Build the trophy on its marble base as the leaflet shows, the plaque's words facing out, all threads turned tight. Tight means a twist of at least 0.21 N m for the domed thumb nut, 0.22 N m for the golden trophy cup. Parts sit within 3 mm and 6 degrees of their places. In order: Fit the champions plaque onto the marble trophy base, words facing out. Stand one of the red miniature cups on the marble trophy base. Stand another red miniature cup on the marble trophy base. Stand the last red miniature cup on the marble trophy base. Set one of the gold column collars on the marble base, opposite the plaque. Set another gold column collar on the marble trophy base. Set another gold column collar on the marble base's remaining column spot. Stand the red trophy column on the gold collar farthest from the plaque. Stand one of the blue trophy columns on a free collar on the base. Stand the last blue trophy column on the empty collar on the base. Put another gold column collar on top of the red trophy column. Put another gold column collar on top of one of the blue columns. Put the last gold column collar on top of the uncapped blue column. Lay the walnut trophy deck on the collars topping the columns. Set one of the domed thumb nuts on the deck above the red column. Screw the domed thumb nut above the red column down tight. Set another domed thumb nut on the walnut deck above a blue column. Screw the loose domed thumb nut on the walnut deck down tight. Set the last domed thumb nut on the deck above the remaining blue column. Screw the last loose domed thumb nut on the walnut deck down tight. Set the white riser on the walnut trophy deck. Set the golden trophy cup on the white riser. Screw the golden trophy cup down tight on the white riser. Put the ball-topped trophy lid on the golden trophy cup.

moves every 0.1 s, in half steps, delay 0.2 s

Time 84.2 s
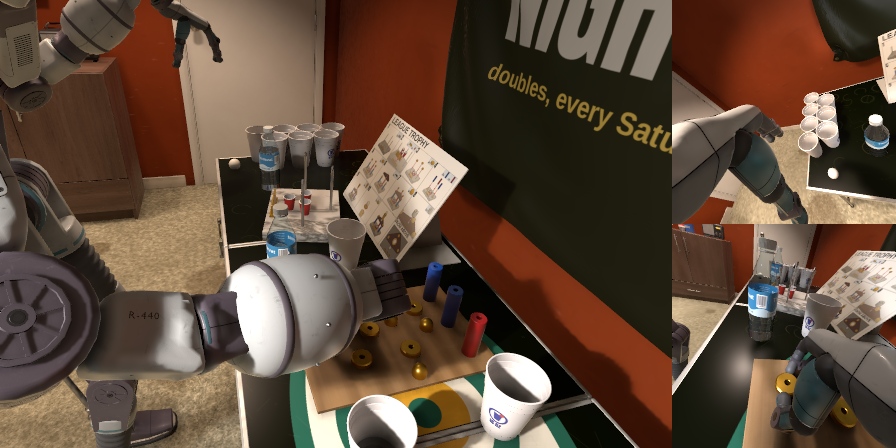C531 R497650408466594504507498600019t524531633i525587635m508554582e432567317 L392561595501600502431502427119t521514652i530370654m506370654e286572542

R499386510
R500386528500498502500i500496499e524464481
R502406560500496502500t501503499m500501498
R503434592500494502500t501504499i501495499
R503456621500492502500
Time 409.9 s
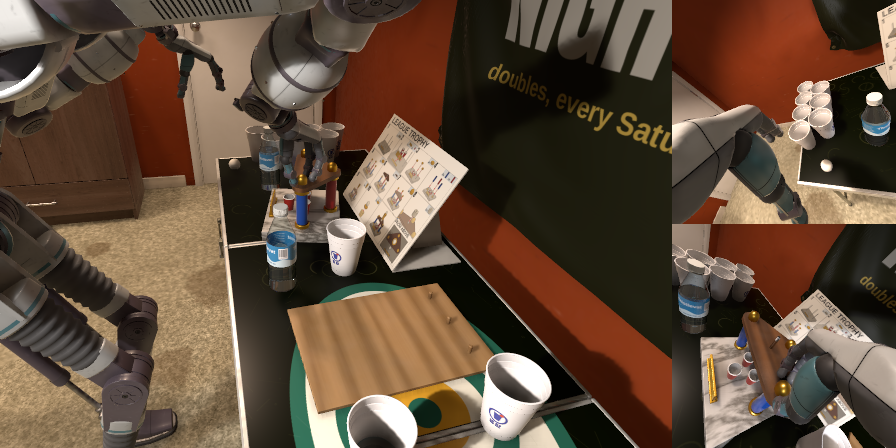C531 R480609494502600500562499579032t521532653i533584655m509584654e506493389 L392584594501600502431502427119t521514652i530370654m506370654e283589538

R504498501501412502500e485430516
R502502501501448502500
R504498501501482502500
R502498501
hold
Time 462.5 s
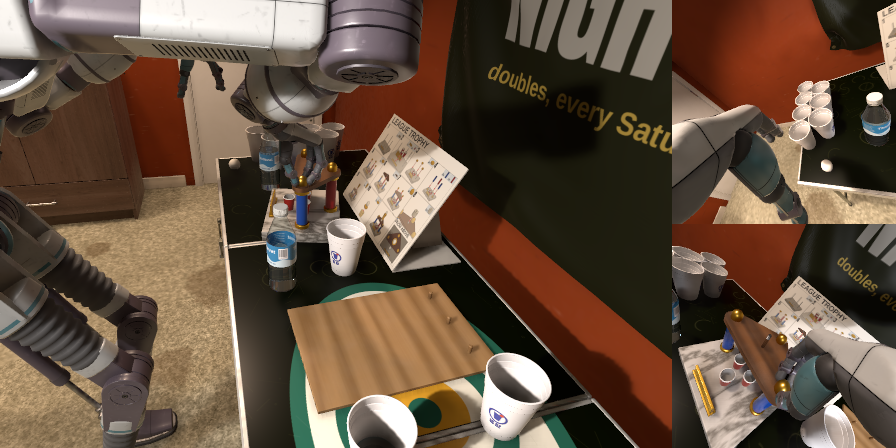C531 R480610494501600501584498554015t520540652i534576654m509576654e507511385 L392584595501600502431502427119t521514652i530370654m506370654e283589538

hold
hold
Rt507527490
R501498498500508500500
R500498500500540500500
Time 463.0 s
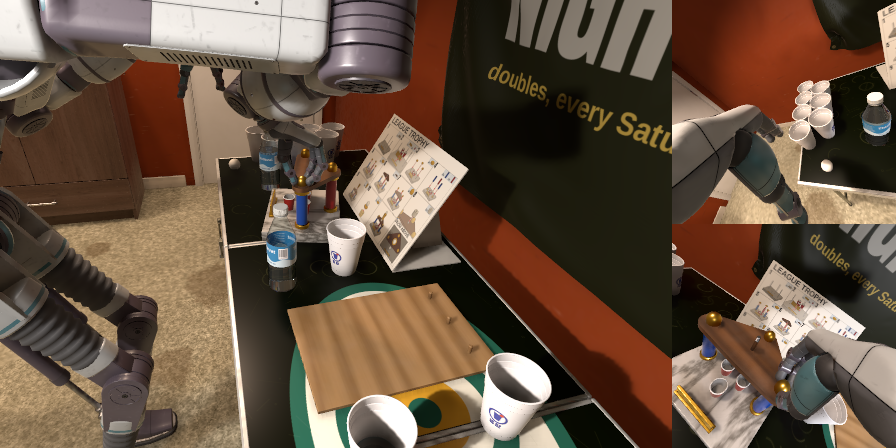C531 R480610494502600501595498530015t519541652i534576654m508576654e507515392 L392584595501600502431502427119t521514652i530370654m506370654e283589538

R500498500499574502500e490552562
R500498500499592502500e484564575
R500498500498590499500
R501498498498558499500t509527490i497487496
R499498498498524499500
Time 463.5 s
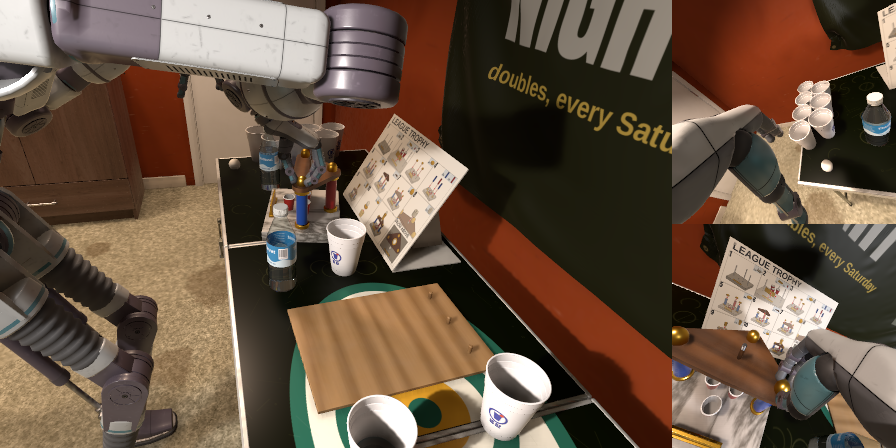C531 R480610494501600501599499486015t519541652i534576654m508576653e506525401 L392584595501600502431502427119t521514652i530370654m506370654e283589538

R499498496e500496508
hold
hold
R499498496500530500500t512527490e498480527
R501498498499558502500e496460555
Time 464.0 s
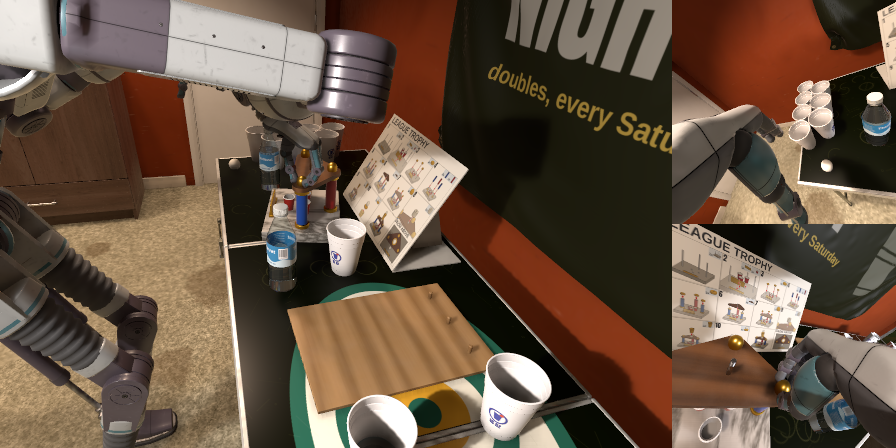C531 R480610495502600500592498461014t517541652i534575654m509577654e504530407 L392584595501600502431502427119t521514652i530370654m506370654e283589538

R501500498498572501500e494448563
R501498498498568501500e494464548
R499498496500546500500t514527490i497488495
hold
hold
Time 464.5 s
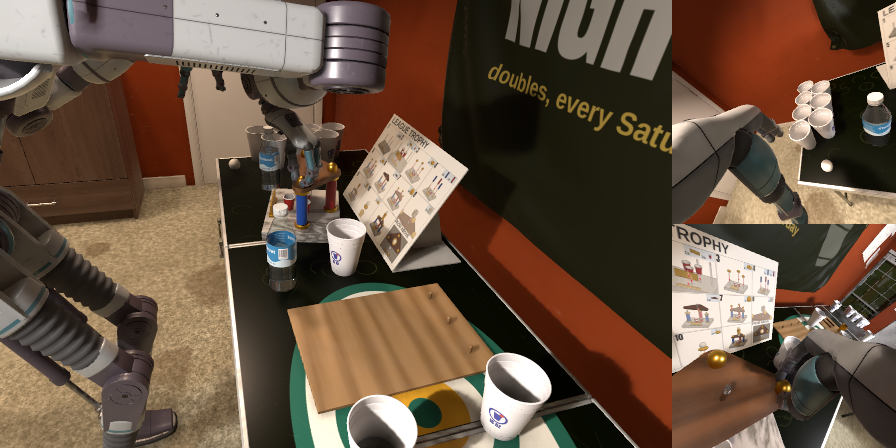C531 R480610495501600499567498426014t516541652i534574654m509578654e503522418 L392584595501600502431502427119t521514652i530370654m506370654e283589538

Rt517527490m499485494
Rt513521493i497492497m499489495
Rt505507498i499497499m500496498
Rt500499500i500501500m501500500
Rm500501500
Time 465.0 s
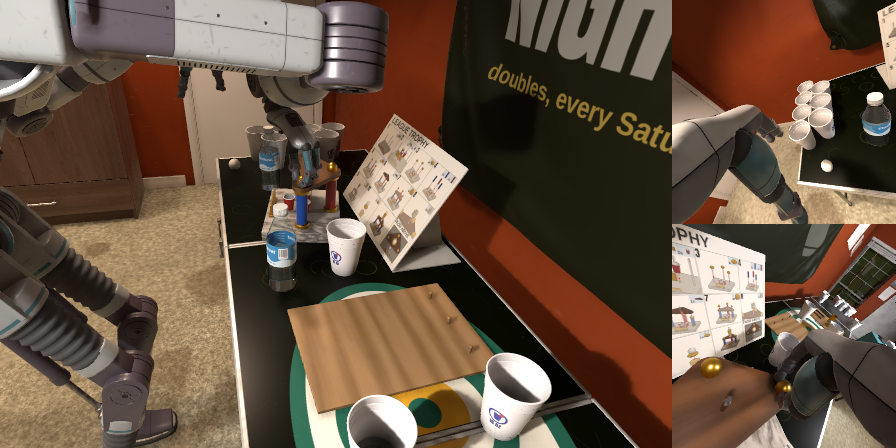C531 R480610495502600499561498421014t516541652i535574653m509578654e502523419 L392584595501600502431502427119t521514652i530370654m506370654e283589538

Rt501500500
Ri500500499m500502500
Rt500499499i500502499m500503500
Rt502493500i499507500m500507500
Rt504491501i499509501
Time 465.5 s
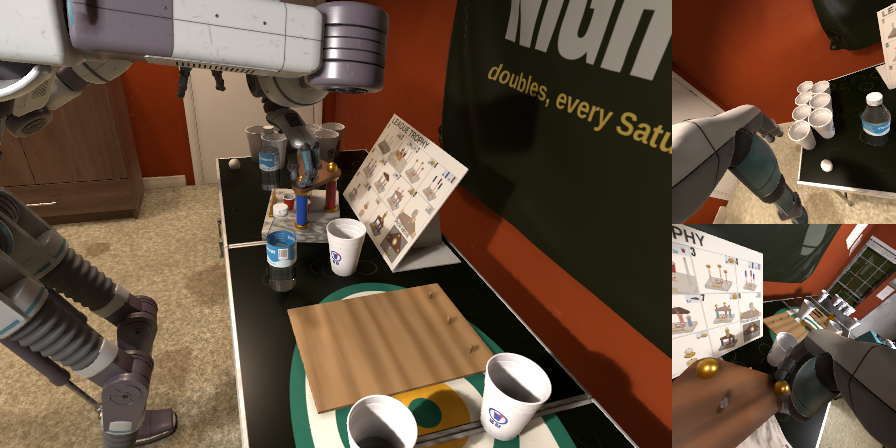C531 R480610494501600499560498420020t516538652i535577654m509580654e502523419 L392584595501600502431502427119t521514652i530370654m506370654e283589538

Rt505493501i499507501
R500500500500492500500t503498501i499503501m500501501
R499500502500456500500t502500501e504466493
R498500501500418500500
R496498499500396500500e513424464
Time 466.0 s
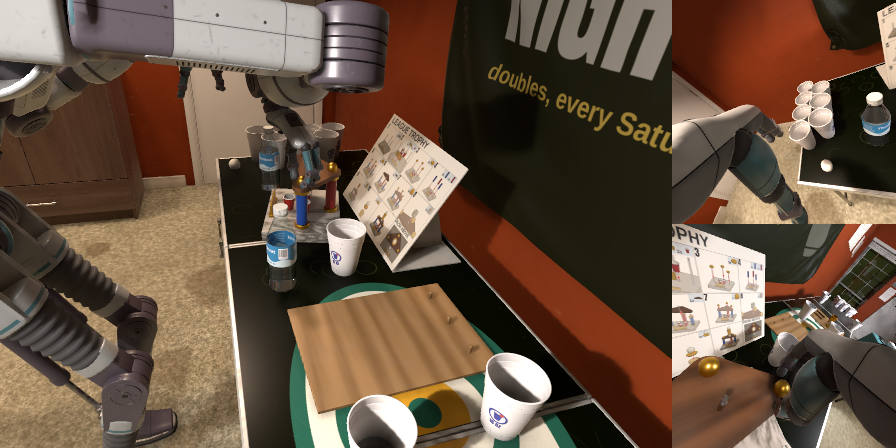C531 R480610494501600499564499424036t520530653i534586655m509586654e502523418 L392584595501600502431502427119t521514652i530370654m506370654e283589538

R497500495500392500500
R499498496500390500500e517456415
R499500496502390501500
R502500494502390501500
R503498497502398501500e505444401
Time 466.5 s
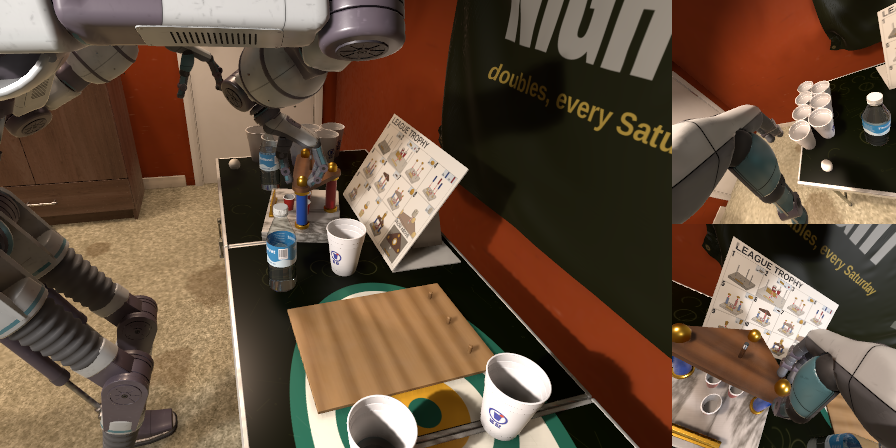C531 R479610494502600499600499506035t521530654i534586655m509586655e506508408 L392584595501600502431502427119t521514652i530370654m506370654e283589538

R501498498502434501500
hold
hold
hold
hold
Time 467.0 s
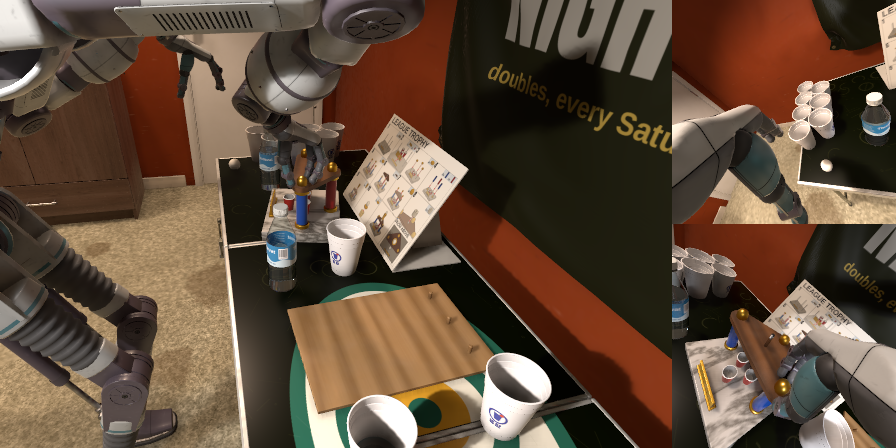C531 R480610494502600500580498560035t521530654i534586655m509586655e507499390 L392584594501600502431502427119t521514652i530370654m506370654e283589538

hold
R502500501
Rt500503500i500498500m500498500
R502500501t500506500i500494500m500494500
Rt500509500i500491500m500491500
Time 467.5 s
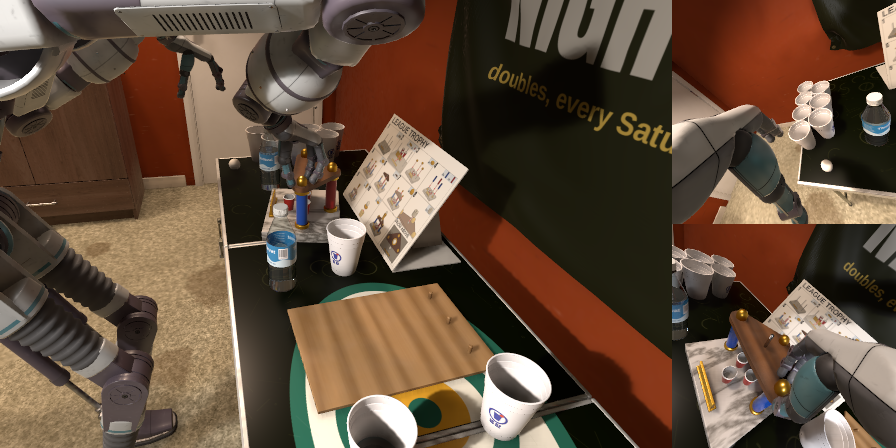C531 R480610494501600501580498560035t521530654i534586655m509586655e507499389 L392584594501600502431502427119t521514652i530370654m506370654e283589538

Rt500511500i500489500m500489500
Rt500503499i500498499m500498499
Rt501512496i499495498m500495497
Rt503523492i498490496m499491495
Rt504530489i498485495m499486494
